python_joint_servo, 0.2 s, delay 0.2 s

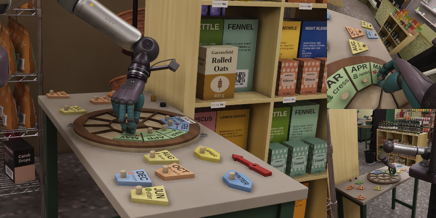R joints -43 81 -59 88 37 71 120, 474 -53 37, 2 -6 -100, -77 -63 3, 5, tips 14 37 124, 24 58 125, 6 57 124, -10 43 56, -22 42 51. Torso joints 687. Base. Camera 0 -1224 437, 42 87 -26, 90 -42 5
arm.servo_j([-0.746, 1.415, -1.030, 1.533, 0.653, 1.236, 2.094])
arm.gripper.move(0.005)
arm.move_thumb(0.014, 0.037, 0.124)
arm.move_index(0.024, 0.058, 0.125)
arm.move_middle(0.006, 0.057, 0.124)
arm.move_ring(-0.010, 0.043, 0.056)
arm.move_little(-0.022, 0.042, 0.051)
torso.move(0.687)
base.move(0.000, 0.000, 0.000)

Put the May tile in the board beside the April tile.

arm.servo_j([-0.747, 1.417, -1.028, 1.534, 0.654, 1.234, 2.095])
arm.gripper.move(0.007)
arm.move_thumb(0.014, 0.035, 0.124)
arm.move_index(0.024, 0.060, 0.125)
arm.move_middle(0.006, 0.059, 0.124)
